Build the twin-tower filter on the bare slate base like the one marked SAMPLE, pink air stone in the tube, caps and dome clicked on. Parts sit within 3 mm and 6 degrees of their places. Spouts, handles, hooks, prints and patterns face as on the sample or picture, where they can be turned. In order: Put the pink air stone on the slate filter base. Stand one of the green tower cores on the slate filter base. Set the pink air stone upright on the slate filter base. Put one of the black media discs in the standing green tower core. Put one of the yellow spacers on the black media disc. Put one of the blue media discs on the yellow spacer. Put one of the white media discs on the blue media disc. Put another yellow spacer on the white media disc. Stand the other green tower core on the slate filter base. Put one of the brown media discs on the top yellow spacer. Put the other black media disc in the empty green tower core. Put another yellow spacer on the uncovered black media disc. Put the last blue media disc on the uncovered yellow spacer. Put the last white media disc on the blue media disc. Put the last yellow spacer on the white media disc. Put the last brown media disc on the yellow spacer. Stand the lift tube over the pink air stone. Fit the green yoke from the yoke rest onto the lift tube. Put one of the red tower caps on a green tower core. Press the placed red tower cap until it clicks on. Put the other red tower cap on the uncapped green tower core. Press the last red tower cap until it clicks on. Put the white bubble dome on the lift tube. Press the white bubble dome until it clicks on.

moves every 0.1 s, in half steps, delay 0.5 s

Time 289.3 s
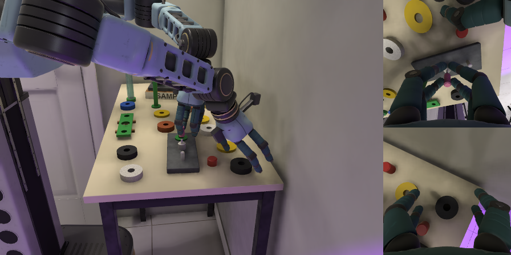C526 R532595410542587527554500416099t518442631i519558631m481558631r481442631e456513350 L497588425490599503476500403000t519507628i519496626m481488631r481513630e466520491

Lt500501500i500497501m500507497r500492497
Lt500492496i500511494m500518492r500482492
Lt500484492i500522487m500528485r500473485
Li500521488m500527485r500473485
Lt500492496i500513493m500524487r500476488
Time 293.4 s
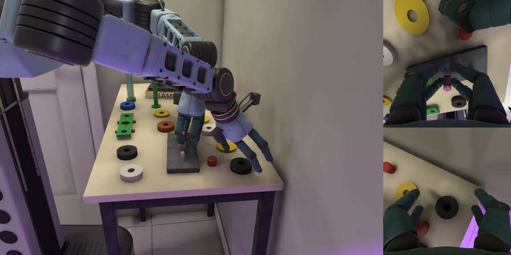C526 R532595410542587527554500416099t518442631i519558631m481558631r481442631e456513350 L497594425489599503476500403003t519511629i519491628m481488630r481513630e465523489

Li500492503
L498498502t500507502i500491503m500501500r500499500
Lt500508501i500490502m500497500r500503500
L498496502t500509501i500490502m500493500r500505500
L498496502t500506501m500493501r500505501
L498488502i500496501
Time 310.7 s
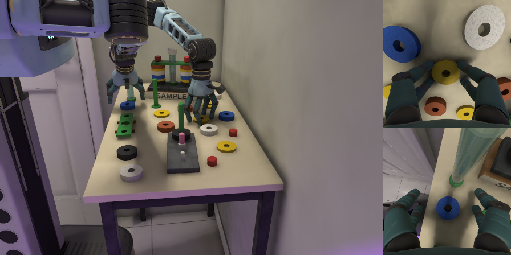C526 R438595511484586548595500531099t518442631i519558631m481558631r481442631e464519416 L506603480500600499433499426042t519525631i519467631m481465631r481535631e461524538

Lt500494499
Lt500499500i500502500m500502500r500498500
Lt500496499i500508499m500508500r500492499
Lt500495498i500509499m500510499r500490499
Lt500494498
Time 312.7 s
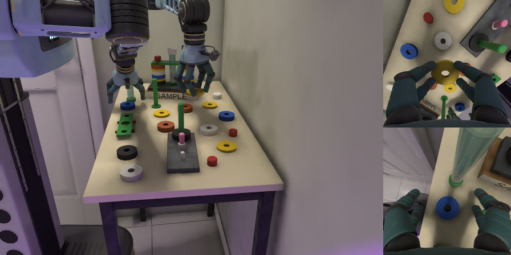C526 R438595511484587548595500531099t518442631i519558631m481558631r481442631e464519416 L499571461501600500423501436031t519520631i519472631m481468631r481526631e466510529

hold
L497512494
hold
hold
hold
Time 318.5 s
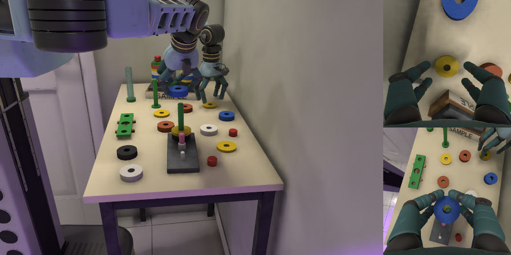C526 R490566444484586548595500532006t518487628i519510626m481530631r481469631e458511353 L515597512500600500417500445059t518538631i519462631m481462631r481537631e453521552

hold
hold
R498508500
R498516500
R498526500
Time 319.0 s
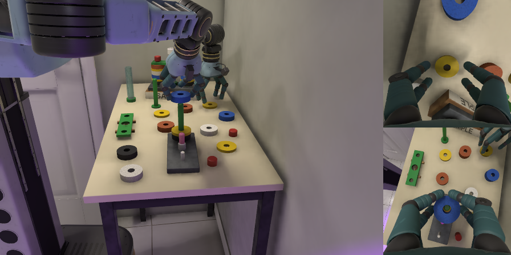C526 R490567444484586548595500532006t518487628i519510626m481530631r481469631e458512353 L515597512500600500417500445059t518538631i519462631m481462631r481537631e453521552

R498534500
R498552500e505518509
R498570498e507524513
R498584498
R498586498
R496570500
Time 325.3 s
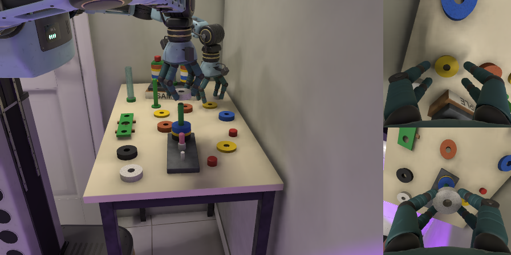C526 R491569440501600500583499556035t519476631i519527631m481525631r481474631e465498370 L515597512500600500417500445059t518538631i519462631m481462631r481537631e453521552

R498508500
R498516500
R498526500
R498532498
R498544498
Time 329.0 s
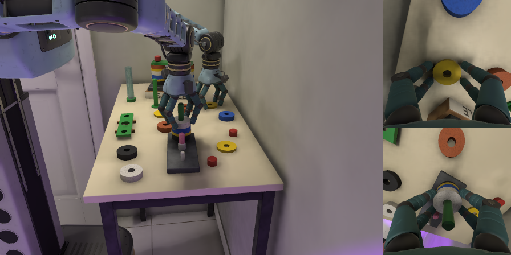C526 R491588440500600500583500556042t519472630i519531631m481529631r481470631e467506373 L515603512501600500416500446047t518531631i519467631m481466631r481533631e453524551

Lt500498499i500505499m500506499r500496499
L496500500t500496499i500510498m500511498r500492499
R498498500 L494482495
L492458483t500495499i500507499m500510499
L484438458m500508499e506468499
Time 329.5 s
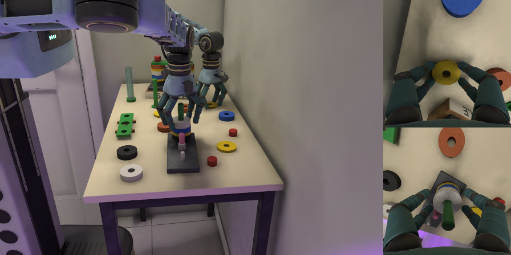C526 R491588440500600500583500556059t519462631i519538631m481537631r481462631e467506373 L515603512500600500416500446040t518526631i519470631m481467631r481530631e453524551

R496492498 L475432431i500504499r500494499e513468489
R496468498 L467434412
R498436498 L464438402
R498402498 L463442399
R496380496 L463444397
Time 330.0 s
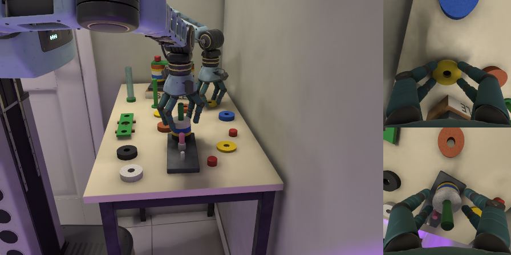C526 R491588441500600500583500556059t519463631i519538631m481537631r481462631e467506373 L514598510501600500416500445035t519526630i519475630m481471631r481527631e453521552

R488374479 L463448397
R478378457 L463448397
R467394430 L463448397500498502500
R458412407 L463446395
R449430390 L463446397
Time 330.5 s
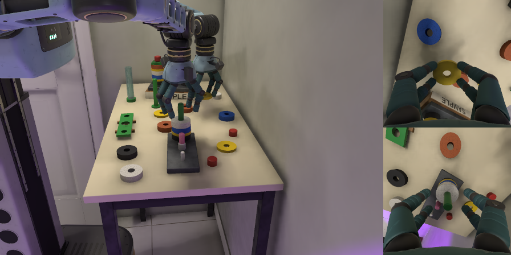C526 R491574440500600500583500556059t519463631i519538631m481537631r481462631e465500370 L508585490501600500416500445035t519526630i519475630m481470631r481527631e457516547

R444444381e423486397 L463448397
R443456379 L463452397
R444468381 L463454397
R452492404 L463466399
R465512430 L464480404
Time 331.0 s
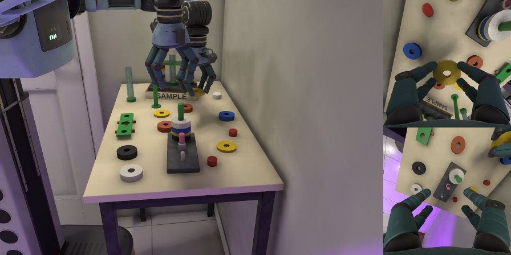C526 R485552426501600501583499556059t519463631i519538631m481537631r481462631e456492355 L500574469500600500417500445035t519526630i519475630m481470631r481527631e464512535

R480520464 L472504425
L481526452
R496504498 L490528477
hold
hold
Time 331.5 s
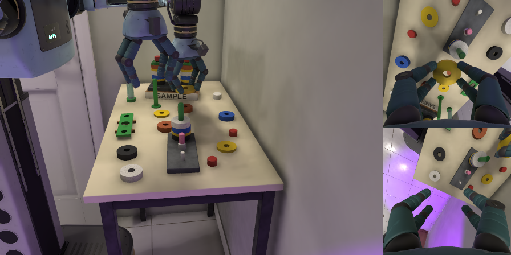C526 R474548403501600501583499556059t519463631i519538631m481537631r481462631e439494336 L492566445500600501417500445035t519526630i519475630m481470631r481527631e468509519

hold
hold
hold
hold
hold
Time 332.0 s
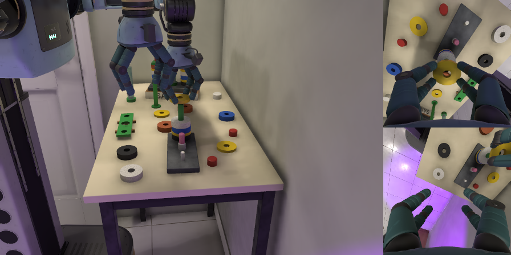C526 R474549402500600500583500556059t519463631i519538631m481537631r481462631e437496334 L491570440499600500417500445035t519526630i519475630m481470631r481527631e469511513

R497498506 L498498504
hold
L498498504
R498500504
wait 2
L502508502
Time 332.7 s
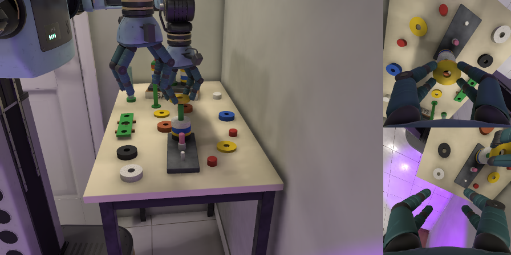C526 R473549402500600500583500556059t519463631i519538631m481537631r481462631e437496335 L491570440500600500417500445035t519526630i519475630m481470631r481527631e469511513

L504516502
L502526502
L500532502
L498552504
L498566504
L498562502
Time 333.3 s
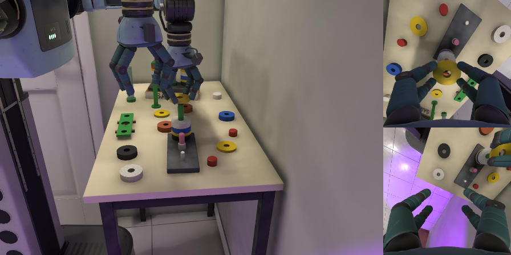C526 R473549402500600500583500556059t519463631i519538631m481537631r481462631e437496335 L491570440500600500417500445035t519526630i519475630m481470631r481527631e469511513

L498544502
L498522502
hold
hold
hold
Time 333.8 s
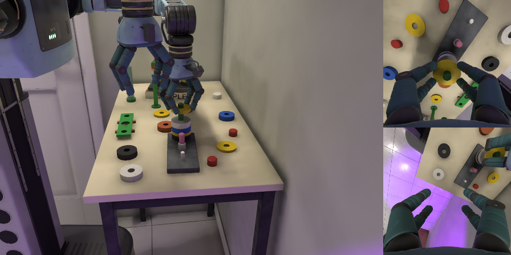C526 R473549402500600500583500556059t519463631i519538631m481537631r481462631e437496335 L491580440499600500417500445035t519526630i519475630m481470631r481527631e469516513

hold
L500500502t500498500i500502500m500504500r500497500
L500498502t500499500i500499500m500499500r500499500
Lt500502500i500498500m500498500r500502500
L498494502t500504500i500496500m500496500r500504500
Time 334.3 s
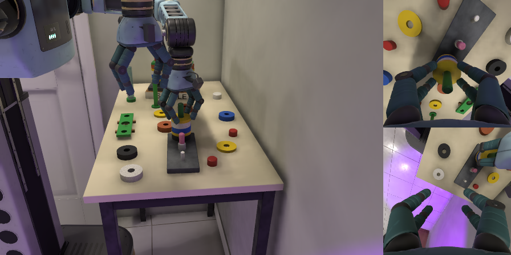C526 R473549402500600500583500556059t519463631i519538631m481537631r481462631e437496335 L491584440500600500417500445036t519526631i519474631m481470631r481527631e469518513

L498468502t500512500i500488500m500490500r500511500
L498438504500498498500t500515500i500488500m500489500r500514500
L500406516500492498500t500510500m500494500r500510500
L504390535500484500500i500495500r500505500
L511402570500474500500r500501500
R497500508 L517428600500470500500e483462583
R497504532502502500500 L521460625500468500500
R495510564504504502500 L524480635500466502500
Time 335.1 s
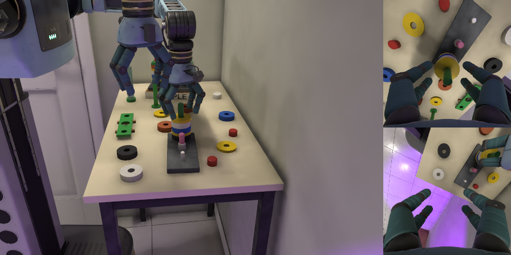C526 R473549402500600500583500556059t519463631i519538631m481537631r481462631e437496335 L492576441500600500417500444061t519540631i519463631m481460631r481539631e469514514

R494518598506508503500e564480559 L525494641500466502500
R491524622506508505500e576476577 L525500641502466502500
R490526634508510505500 L525504641502466500500
R487528639510510505500 L523504641502466500500
R487528639512510505500 L523504639502466500500
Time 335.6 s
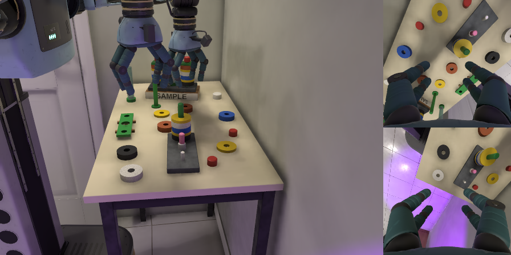C526 R473550406500600501584500555059t519463631i519538631m481537631r481462631e440495337 L495562460501600499430500428063t519540631i519461631m481460631r481540631e465507531

R487528639512510503500 L523504639502468500500
R487528639512510503500e554506612 L524508637502468500500
R487528637512510503500e544506613 L524516631502468500500
R487528637512510503500 L519528605502472500500
R489528638512510503500 L512538572502480500500
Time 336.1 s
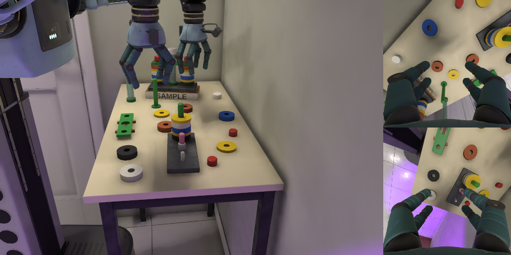C526 R472555433496600505587501549059t519463631i519538631m481537631r481462631e456492356 L501562490500600499450499413063t519540631i519461631m481460631r481540631e454508551

R489528638512512503500 L504532537
R489526636512512503500
R487528635512510503500
R487528635512510501500
R487532635512510501500
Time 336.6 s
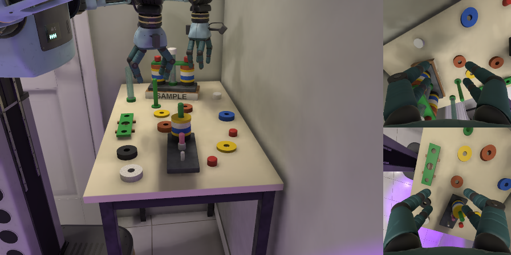C526 R469561462494599512590501543059t519463631i519538631m481537631r481462631e466494380 L506567515500600500470499405063t519540631i519461631m481460631r481540631e444510561

R490538630512510501500
R491548602510508501500
R495550570508506499500
R496538536506504499500
hold
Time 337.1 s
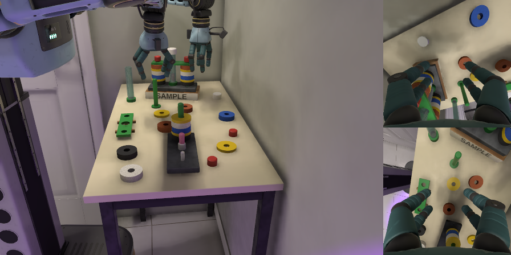C526 R467568491492598519593501536059t519463631i519538631m481537631r481462631e466501406 L506569517500600500472500404063t519540631i519461631m481460631r481540631e444511562

hold
hold
hold
hold
hold
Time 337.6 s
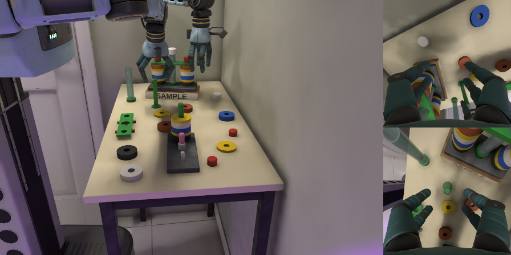C526 R466576506492597523595501532059t519463631i519538631m481537631r481462631e463508418 L506569517500600500471500404063t519540631i519461631m481460631r481540631e444511561

R498498496 L498498496
R499498494 L499498494
hold
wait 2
R496520496502500500500t500503500i500496500m500496500r500504500
R496540496t500512500i500488500m500488500r500512500
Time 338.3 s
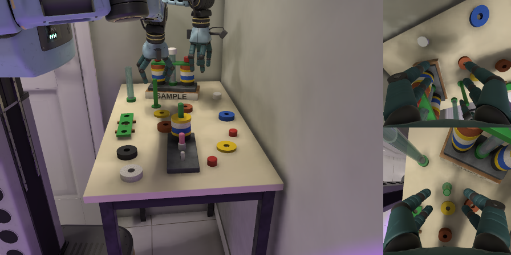C526 R466576506492597524595500532059t519463631i519538631m481537631r481462631e463508418 L506569517500600500471500404063t519540631i519461631m481460631r481540631e444511561

R496542496i500488500m500488500r500512500
R498526496t500512500i500488500m500488500r500512500
R498510498t500513500i500488500m500488500r500512500
Rt500513500i500488500m500488500r500512500 L496498498
Rt500512500i500488500m500488500r500512500
Rt500507499i500494500m500495500r500506500
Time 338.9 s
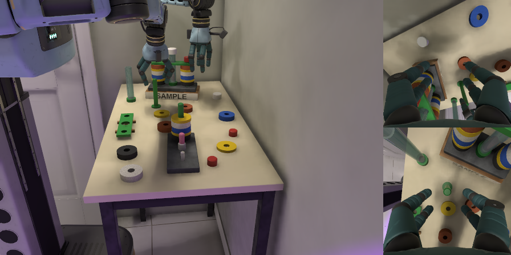C526 R466580506492597525595500532047t519469632i519532631m481532631r481468631e463511418 L506569516500600500471500404063t519540631i519461631m481460631r481540631e444511561

Ri500494500m500495500r500506500
R496494496t500507497i500490496m500492497r500509497
R495476487t500518491i500472486m500475487r500525487e503478492
R493458473t500527484i500461473m500465476r500535475e509468473
R487450436t500526485i500463475m500472480r500528480e519454440
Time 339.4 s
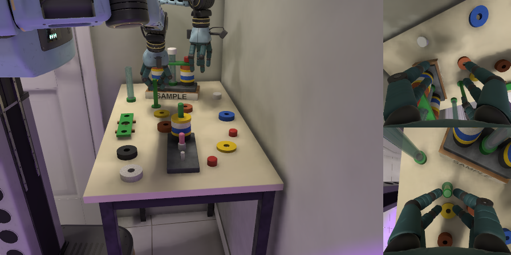C526 R466583506492597525595500532013t519487632i519516632m481515631r481485631e463511418 L506569516500600500471500404063t519540631i519461631m481460631r481540631e444511561

R480454401t500524487i500464477m500475483r500525482e524456404
R477464375t500524486i500463475m500474481r500526481e523458382
R475470363t500525486i500462474m500473481r500527480e514462371
R473476360 Le500496500
R473480358
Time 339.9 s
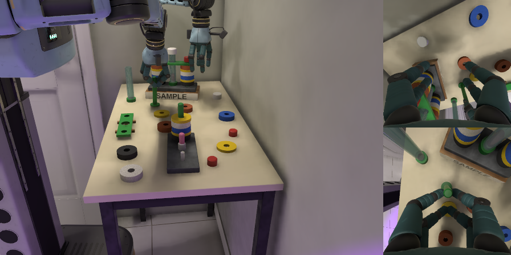C526 R466578503492597525595500531009t519489630i519514631m481505628r481495628e465507413 L506569516500600500471500404063t519540631i519461631m481460631r481540631e444511561

R481480359
R491482358
R507480360
R523480362
R540480368
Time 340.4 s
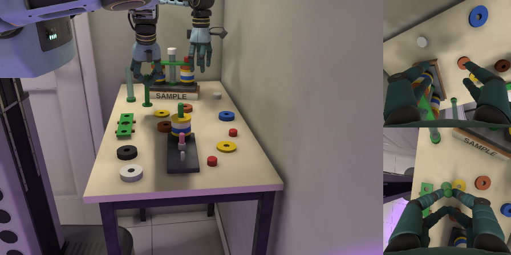C526 R462571478493596526595499531009t519489630i519514631m481505628r481495628e468497387 L506569516500600500471500404063t519540631i519461631m481460631r481540631e444511561

R556480373
R573482381
R583482386
R590484389
R592486391e462508460
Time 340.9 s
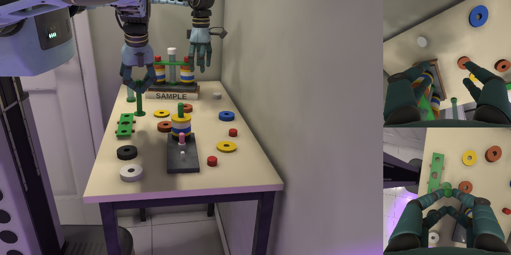C526 R463567449492596526595499531009t519489630i519514631m481505628r481495628e459496358 L506569516500600500471500404063t519540631i519461631m481460631r481540631e444511561

R592496391
R588510397
R569530419
R546546447
R521542472
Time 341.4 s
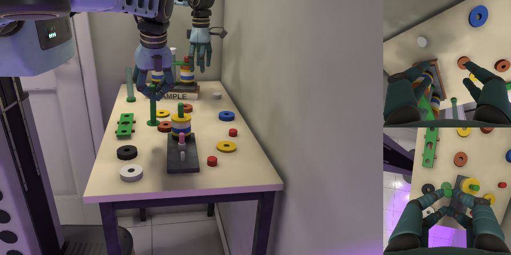C526 R479563425492596526595500532009t519489630i519514631m481505628r481495628e448500342 L506569516500600500471500404063t519540631i519461631m481460631r481540631e444511561

hold
hold
R498500498
hold
hold
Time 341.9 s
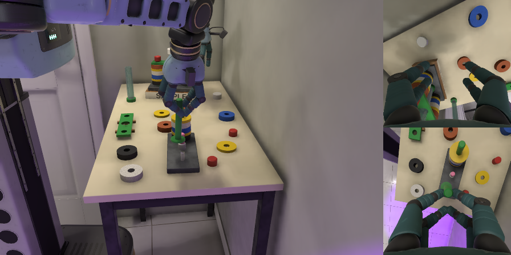C526 R494568408491596525595500532009t519489630i519514631m481505628r481495628e446504339 L506569516500600500471500404063t519540631i519461631m481460631r481540631e444511561

R496508498501500494500
R494516497501500490500t500524487i500462473r500527481
R494522497503498490500
R496522500
R496516500
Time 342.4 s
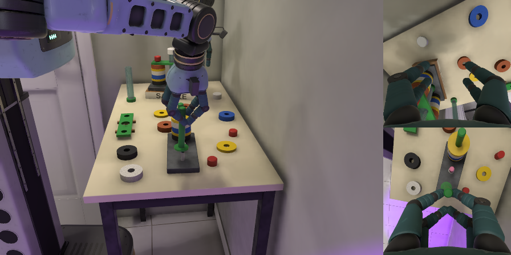C526 R495570407492597525595500532009t519489630i519514631m481505628r481495628e446504339 L506569516500600500471500404063t519540631i519461631m481460631r481540631e444511561

hold
R498506500t500525487i500461473m500472480r500527480
hold
hold
R498512498
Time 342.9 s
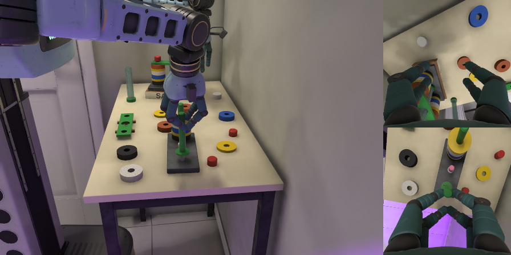C526 R494574407496596526595495532008t519489630i519514631m481505628r481495628e444506338 L506569516500600500471500404063t519540631i519461631m481460631r481540631e444511561

R498516498
R498516498
R498512500
hold
Rt500524487i500462473m500473481
hold
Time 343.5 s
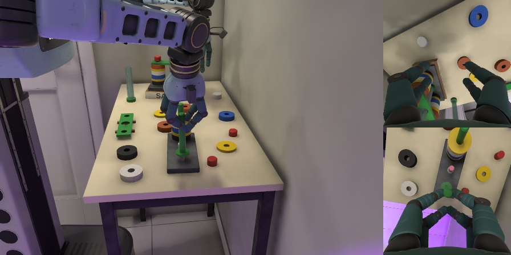C526 R494574406496596527594495532008t519489630i519514631m481505628r481495628e444506337 L506569516500600500471500404063t519540631i519461631m481460631r481540631e444511561

hold
R498522500
R498536500
R498536500t500525487i500461472m500472480
R498526498
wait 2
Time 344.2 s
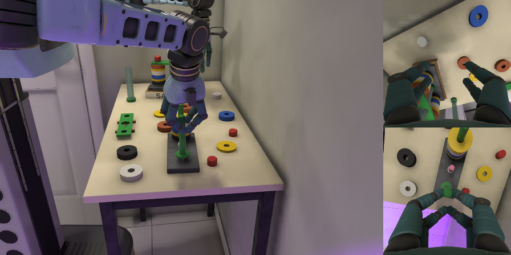C526 R494575407496596527594495532008t519489630i519514631m481505628r481495628e444507338 L506569516500600500471500404063t519540631i519461631m481460631r481540631e444511561

hold
R496504500t500513494i500478489m500485491r500515491 L489514489500512500500
R496500500t500501500i500501500m500501500r500501500 L478528478500526500500
Rt500498500i500502500m500502500r500498500 L469542469500536500500
R498494500t500496500i500503500m500504500r500496500e504490504 L466546464498542500500e498510500
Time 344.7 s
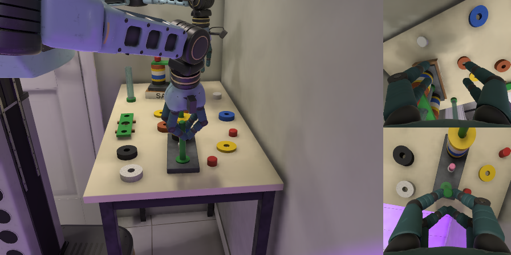C526 R494579407496596527594495532008t519489630i519514631m481505628r481495628e445508338 L506569516500600500471500404063t519540631i519461631m481460631r481540631e444511561

R496470504500500500500t500489500i500509500m500511501r500488501 L464548464498544500500e502508498
R489444513502498502500t500475500i500523499m500524502r500475502 L464550464498544500500
R467438543508496503500t500468500i500533499m500536503r500464503 L463550466500544500500
R446450573512494505500t500464500i500535499m500541502r500459502 L463550468500544500500
R422476594513492507500t500476500i500524500r500469501 L467552468500544500500
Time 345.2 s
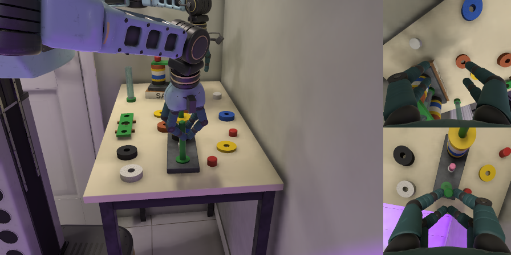C526 R494579406496596526595495532014t519487630i519517631m481508628r481493628e445508338 L502575512500600500455500411063t519540631i519461631m481460631r481540631e444513561

R405496594513492509500m500519499r500481499 L471554471498542500500
R387512574513492509500e504508502 L476556477498536500500
R374518551515492510500i500501500e487512489 L483554486498528500500
R369530524515492510500e469518471 L491538493500518498500
R373548506515492510500r500499500e463528468
